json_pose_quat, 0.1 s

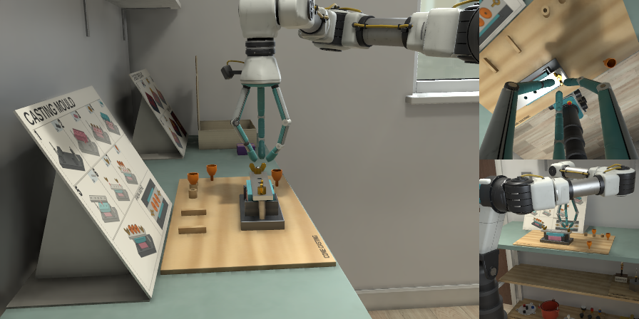R 500 -162 115, 0 0 -100, -85 -52 0, 21, tips 0 -17 199, 15 9 199, -15 9 200. Base. Camera 473 851 334, 7 -97 -22, -100 -7 -2
{"arm": {"position": [0.500, -0.162, 0.115], "rotation": [0.001, -0.873, 0.488, 0.000], "gripper": 0.021, "thumb": [0.000, -0.017, 0.199], "index": [0.015, 0.009, 0.199], "middle": [-0.015, 0.009, 0.200]}, "base": [0.000, 0.000, 0.000]}

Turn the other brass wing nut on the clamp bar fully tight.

{"arm": {"position": [0.501, -0.160, 0.100], "rotation": [0.001, -0.858, 0.513, 0.000], "thumb": [0.000, -0.017, 0.200], "middle": [-0.015, 0.008, 0.200]}}
